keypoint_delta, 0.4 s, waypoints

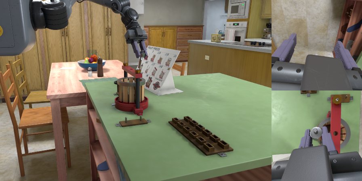R 27 132 1112, 27 82 -51, -88 0 -47, 27. L -702 82 1336, 0 100 0, 99 0 16, 94. Base. Camera 380, 0 27 96, 100 0 0

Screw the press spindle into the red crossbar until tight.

R461493514481453433527453462 L500500500501499500501500500 B499500500
